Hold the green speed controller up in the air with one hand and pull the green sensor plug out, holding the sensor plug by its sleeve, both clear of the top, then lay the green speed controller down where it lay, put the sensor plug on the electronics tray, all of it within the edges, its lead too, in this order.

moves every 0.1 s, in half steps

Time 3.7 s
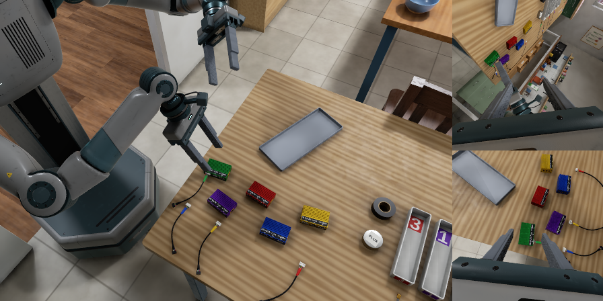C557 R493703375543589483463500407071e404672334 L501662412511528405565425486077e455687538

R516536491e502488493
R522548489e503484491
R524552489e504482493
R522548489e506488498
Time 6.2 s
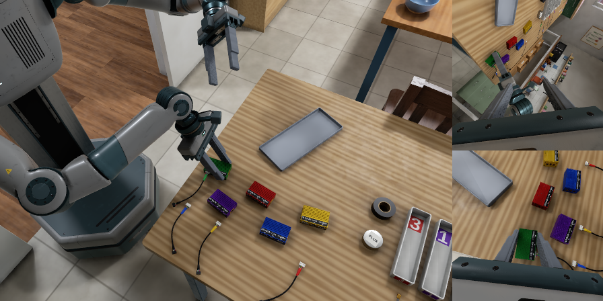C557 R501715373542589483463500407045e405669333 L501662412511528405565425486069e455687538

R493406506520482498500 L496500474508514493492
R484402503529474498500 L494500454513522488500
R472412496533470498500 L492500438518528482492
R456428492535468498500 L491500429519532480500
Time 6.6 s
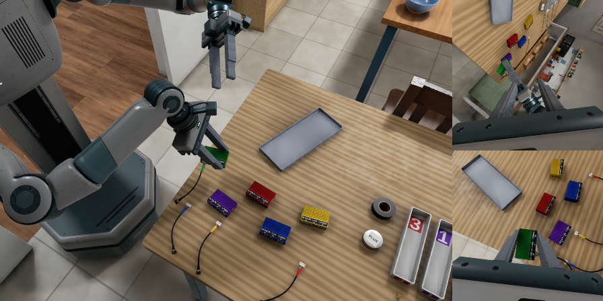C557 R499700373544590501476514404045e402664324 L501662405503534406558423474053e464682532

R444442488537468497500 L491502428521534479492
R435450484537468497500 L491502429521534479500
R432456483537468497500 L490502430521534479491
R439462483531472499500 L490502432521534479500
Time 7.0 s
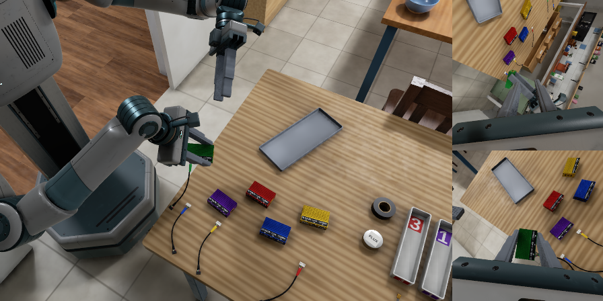C557 R489691371543586529494534406045e392667313 L500663392489546412541421454036e477677517

R450472488522474498500 L491504434521534479492
R469482493503460489500 L491506436521532479500
R482490497482440474500 L490508438521532479492
R492496500465418460500 L489510441521532479500
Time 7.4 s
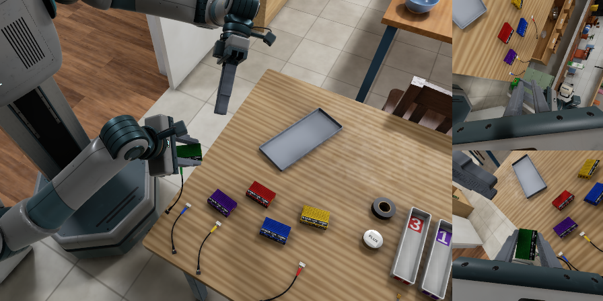C557 R483687369539582542518538409045e386668307 L499665381478558422520424438020e486673499

R496498501456404451500e497486490 L490514445521534479500
R498498499452398445500 L488516447521534479500
R496498499450396446500 L488518452521534479500
R496498499450394446500 L486520454521532479500
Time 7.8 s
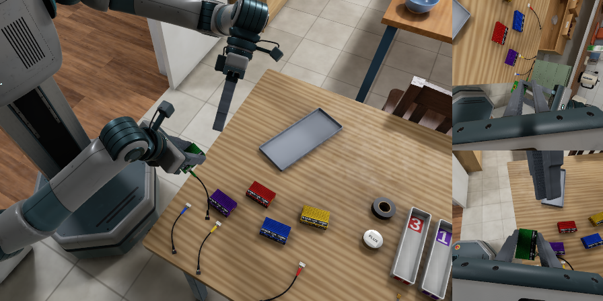C557 R483688369539581543573501432045e385665305 L497668371471570435497432427020e492667481

R496496501450396446500 L487524458521532479500
R498496501455402449500 L489522464517528480500
R498496501462416455500 L489518472514524485500
R498498499472444471500 L493510483510514491500
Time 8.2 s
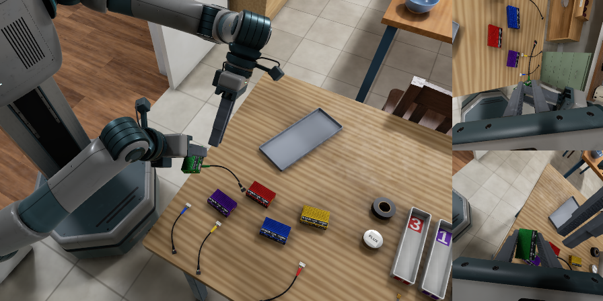C557 R482688369539581543592463488045e385662303 L496672365469580449477441422020e494662468

L496504493505506494500
R496496499494490495500
hold
hold
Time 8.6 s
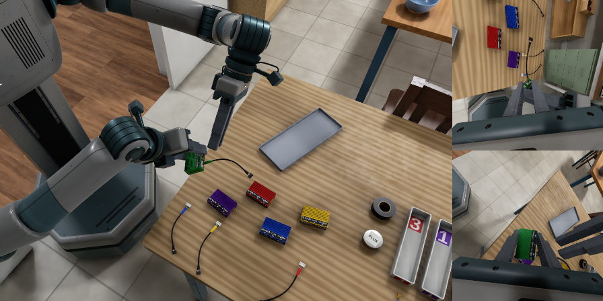C557 R482687369539582543590457502045e385660303 L495673364469582451473444422020e494662466

hold
hold
L491508490
L486522481501498502500
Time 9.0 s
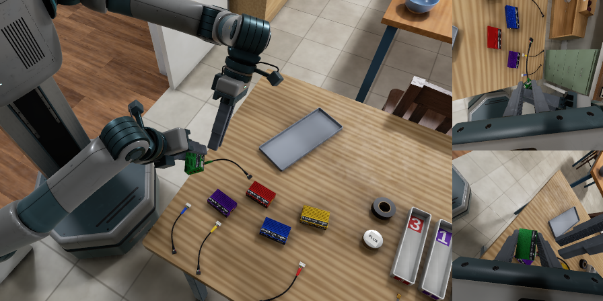C557 R482687369538582543590457502045e385660303 L495673364469582451474443422020e494662466

L481534472
L481540470
L482540474
L483532478
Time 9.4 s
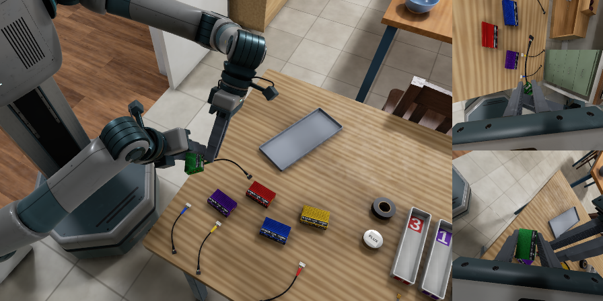C557 R482687369538582543590457502045e385660303 L493680359469582451475443421020e492665463

L490520486
hold
hold
R498498501 L496498501500500500480
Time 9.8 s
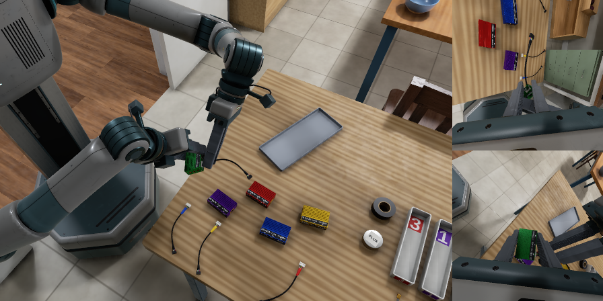C557 R482687369538582543590457502045e385660303 L492683357469582451475443421020e492667463

hold
hold
L496496499
hold
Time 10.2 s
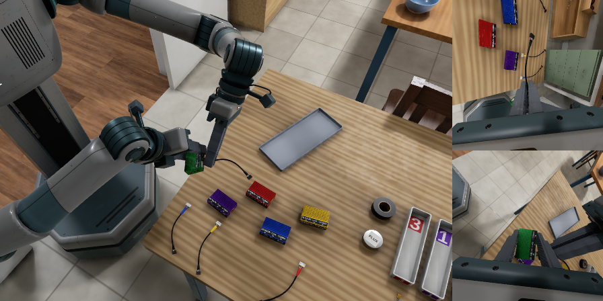C557 R482687369538582543590457502045e385660303 L492683357469582451475444421005e492667463

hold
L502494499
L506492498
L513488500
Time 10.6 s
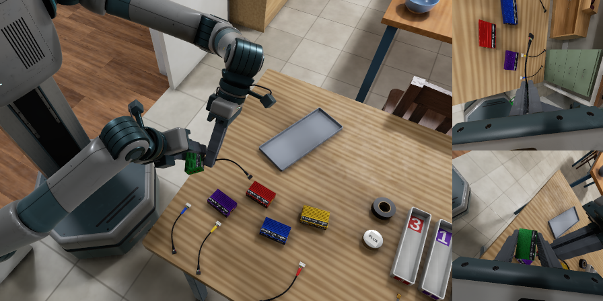C557 R483687369539582543590456502045e385660303 L492683357469582452474444422005e492667463

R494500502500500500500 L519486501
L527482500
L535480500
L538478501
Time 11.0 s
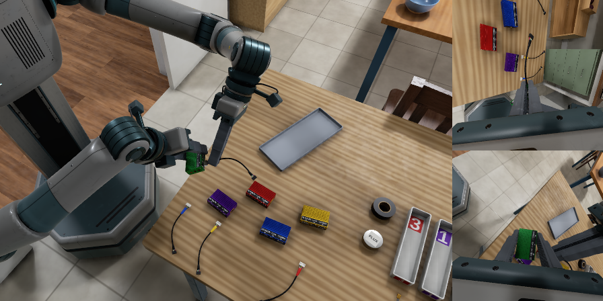C557 R483687369539582543590456502045e385661303 L496680357468581451475443422005e492664462

L526484503
L515490502
hold
hold
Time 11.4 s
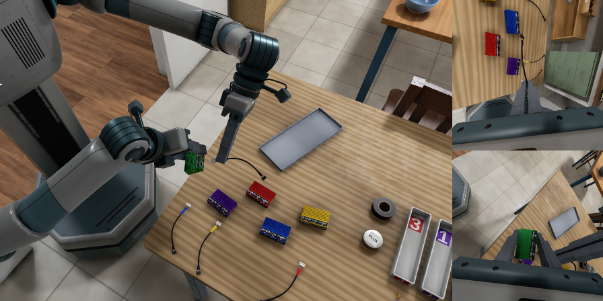C557 R482687369539582543590457502045e385661303 L500679358469582451475443421003e493663461

hold
hold
hold
hold
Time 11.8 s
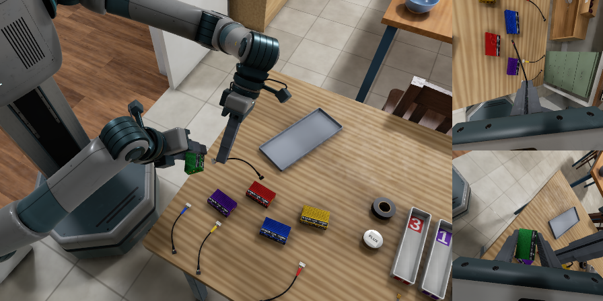C557 R482687369539582543590456502045e385661303 L500679357469582451475443421003e493662461

hold
hold
hold
hold
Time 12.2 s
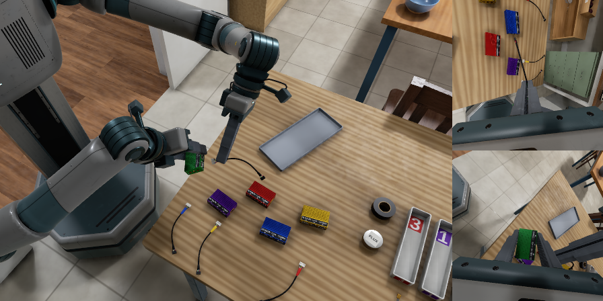C557 R482687369539582543590456502045e385661303 L500679357469582451475443421003e493662461

R498498501512526513500 L511500507502492499500
R498498501525554528500 L526502517504482501500
R498498501538582543500e503520511 L545508530508468500500e501504525
R498496499544596549500 L558512541510460499500
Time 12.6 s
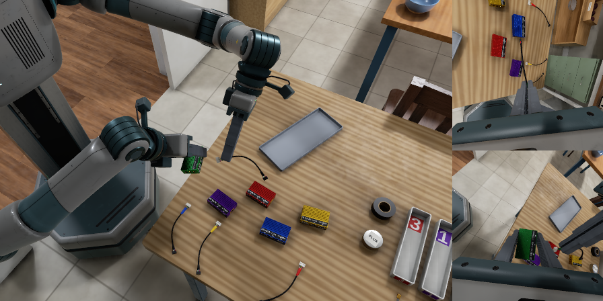C557 R482688369538582543592471474045e386662304 L504680360473583451482445418003e493662464

R498496499549602552500 L564514548513456500500
R496496501550604554500 L567518549513454500500
R496498501550606554500 L569520548513452500500
R498498501548604555500 L569524548513452500500
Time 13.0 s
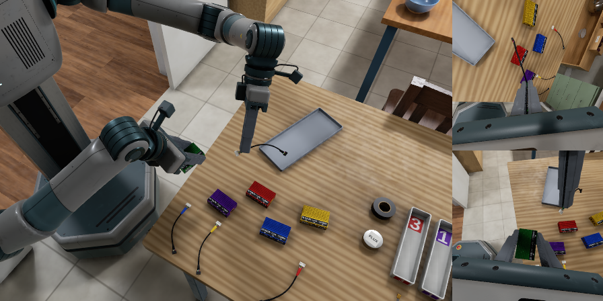C557 R482687369539582543561513422045e386665306 L516683368486586451506451413003e494662471

R498498499545598551500 L569524550513454500500
R498500501538586545500e508522519 L569526550513454500500
R507508502521562527500 L569526550512454498500
R518518505500540513500 L567528551512452498500
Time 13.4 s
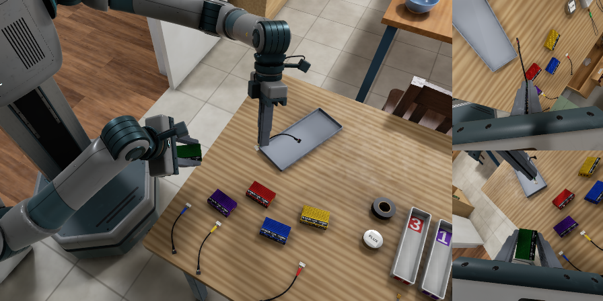C557 R483688369539582542507542410045e387669308 L528688377499590456530458414003e494662476

R534534509480530504500 L568528553512452498500
R545544512471530502500 L566530553513452500500
R552550514465532500500 L568530553513452500500
R553552511465532500500 L568530553513454500500e499502496
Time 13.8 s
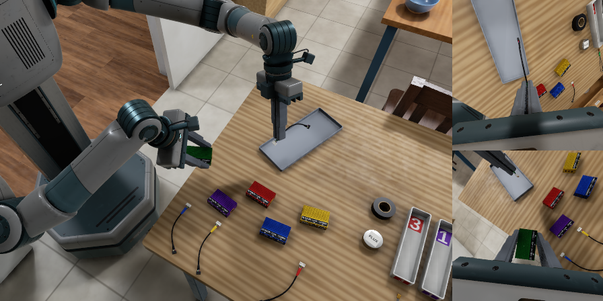C557 R490695371542588522489529405045e394667315 L540693386510593464554464424003e494661480

R551556510463532501500 L566530553513454500500
R547560509465532500500 L562530553512454498500
R535572504465530500500 L553526545512460498500
R521580500469526501500 L542518535510468499500
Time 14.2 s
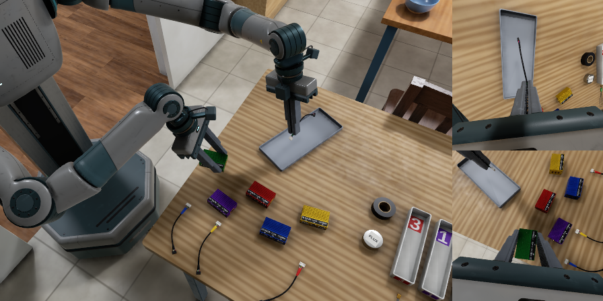C557 R499706373543590495471509405045e403666327 L552699395518595474573469439003e494661479

R510572497479518500500 L523508520506482498500
R501554498487510500500 L509502510
R498530499
hold
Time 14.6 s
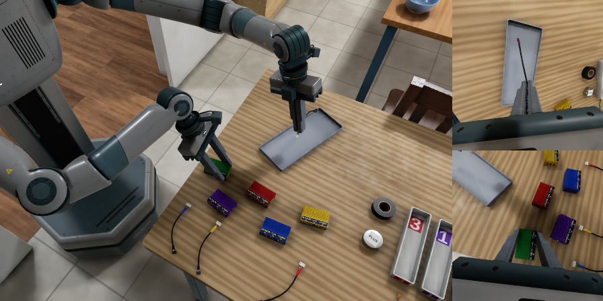C557 R501717372542589483463499407045e405669333 L555701397520595478578471444003e494661479

hold
hold
R498498499502500499519
hold
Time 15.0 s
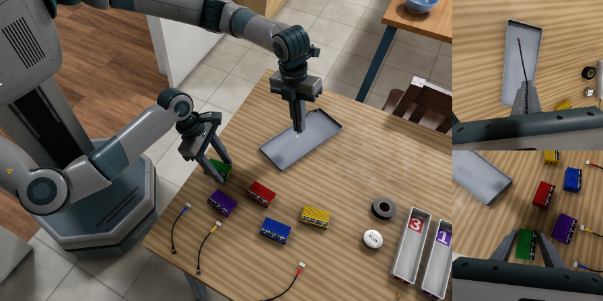C557 R501718372542589483463499407064e405669333 L555701397520595478577470444003e494661479

hold
R496498501
R496496501
R490482503
R481464506 L498498499
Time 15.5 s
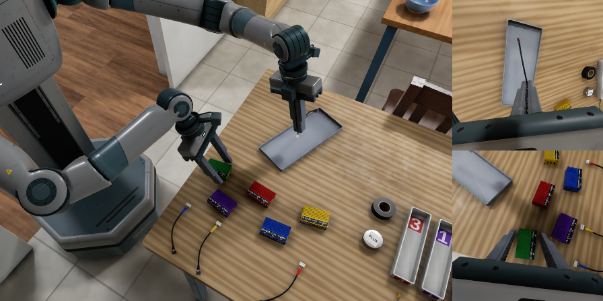C557 R500717373542589483463500407064e405669333 L555701397520595478577471444003e494661479

R464436511 L495506497500502500500
R448414515 L491518497500506500500
R434400516e505444467 L486536494500514500500
R427398515e504422457 L481552493500520500500
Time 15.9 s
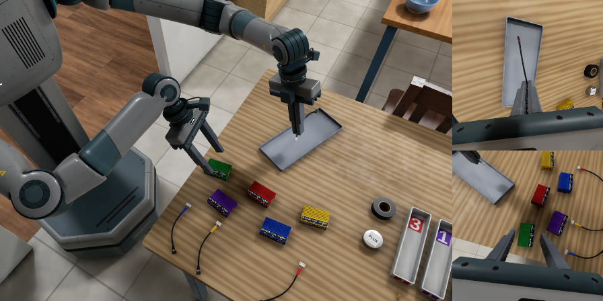C557 R493704375543589483463500407064e405664329 L554704397520595477576471441003e494662479

R434416511e504416459 L481558491500522500500
R450438507e502440472 L483556491500518500500
R470466503e502466487 L485542492500512500500
R484484501 L489530493
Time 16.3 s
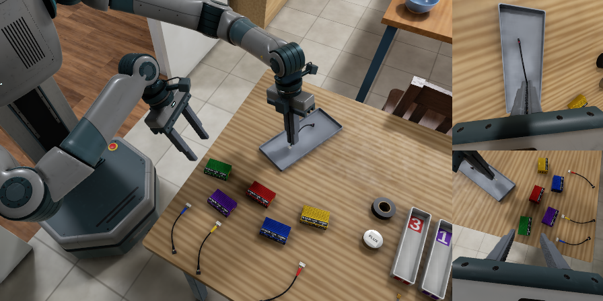C557 R484693377543589483463500407064e405653323 L552714395517596475569471433003e492667480

R494494500 L493514496
hold
hold
hold
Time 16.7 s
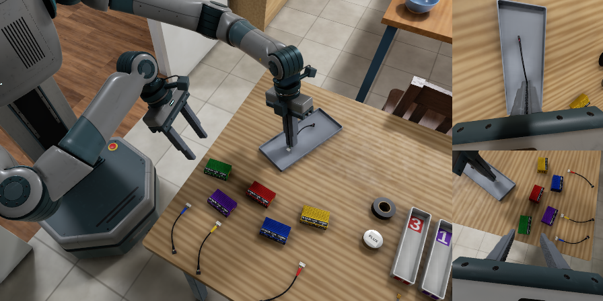C557 R483692377542589483463500407064e405653322 L551715395517595475568470433003e492667480

hold
L496506499500500500519
hold
hold
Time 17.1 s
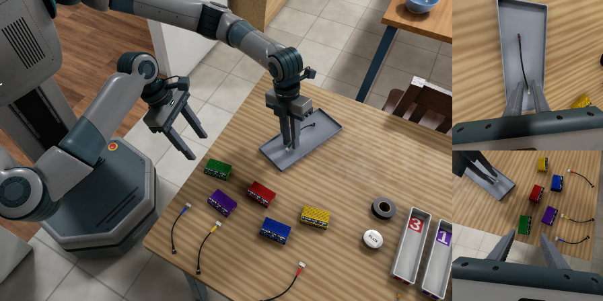C557 R484692376542589483463500407064e405653322 L551716395517595475568470433022e492668480

hold
L496492501
L495478506
L490460509
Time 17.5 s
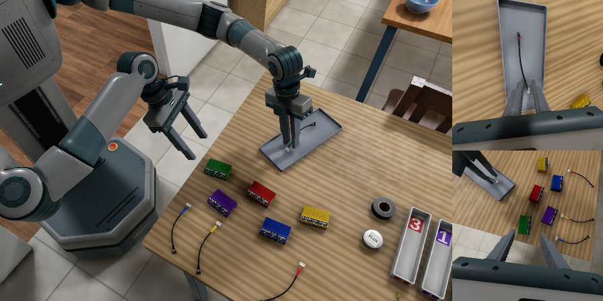C557 R484692377542589483463500407064e405653322 L551714395517595475568470433022e492668480

L482432518
L472408525
L460392533
L451392538e507470529
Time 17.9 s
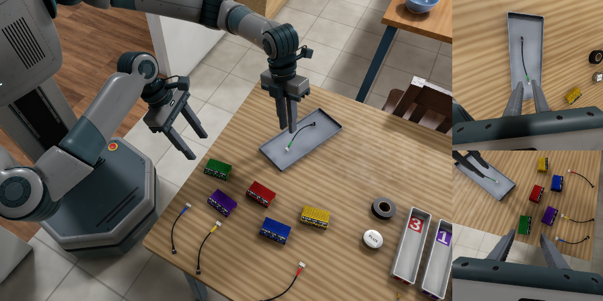C557 R484692377542589483463500407064e405653322 L546700400517595475568470433022e493662485

L453410533e504476522
L463434524e504480513
L476462511
hold
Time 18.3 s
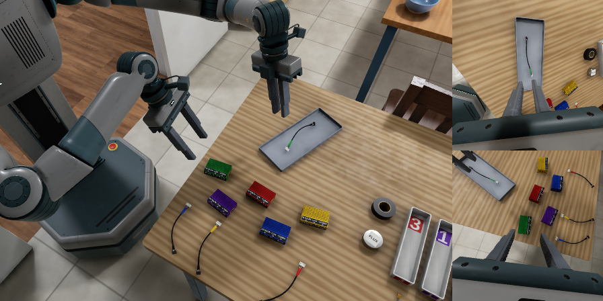C557 R483692377542589483463500407064e405652322 L541689403517595475568470433022e494659490

hold
hold
hold
hold
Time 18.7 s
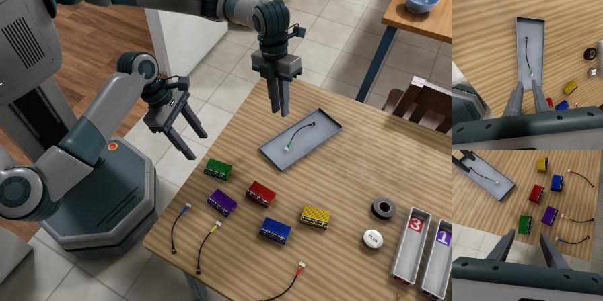C557 R484692377542589483463500407064e405652322 L541689403517595475568470433022e494658490

L498496501
hold
hold
hold
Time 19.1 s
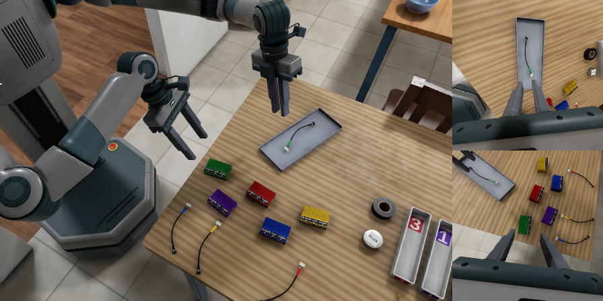C557 R484692377542589483463500407064e405652322 L541689404517595475568470433022e494658490

hold
hold
hold
hold
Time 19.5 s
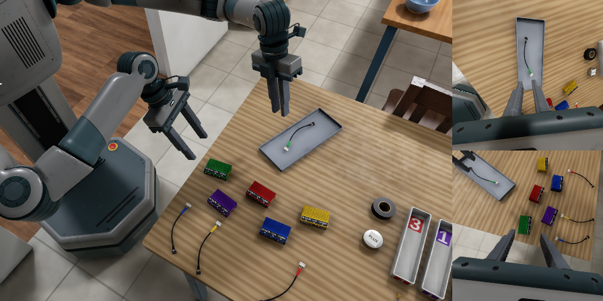C557 R484692377542589483463500407064e405652322 L541689404517595475568470433022e494658490

hold
hold
hold
hold
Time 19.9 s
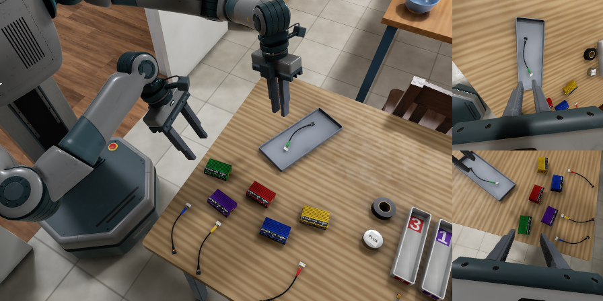C557 R484692377542589483463500407064e405652322 L541689404517595475568470433022e494658490

hold
hold
hold
hold
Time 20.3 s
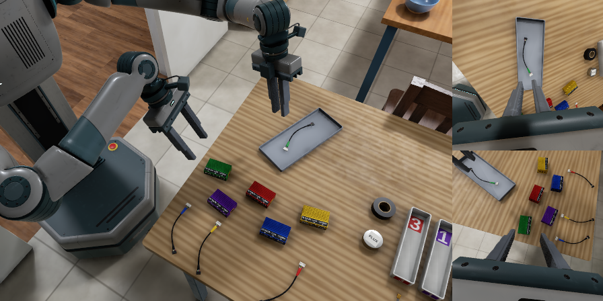C557 R484692377542589483463500407064e405652322 L541689404517595475568470433022e494658490

hold
hold
hold
hold
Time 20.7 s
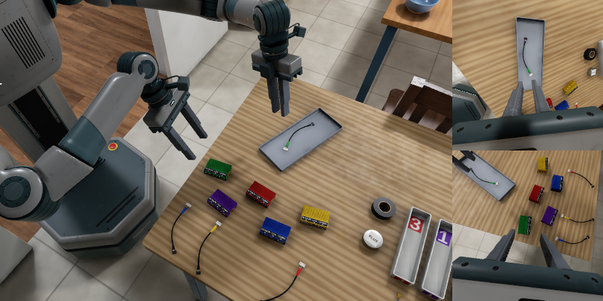C557 R484692377542589483463500407064e405652322 L541689404517595475568470433022e494658490

hold
hold
hold
hold
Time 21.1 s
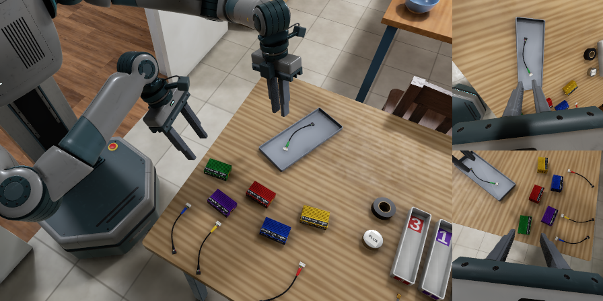C557 R484692377542589483463500407064e405652322 L541689404517595475568470433022e494658490

hold
hold
hold
hold
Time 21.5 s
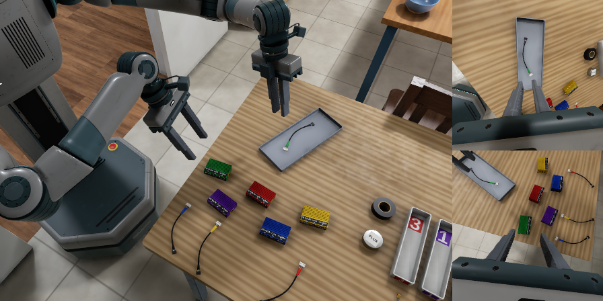C557 R484692377542589483463500407064e405652322 L541689404517595475568470433022e494658490

done
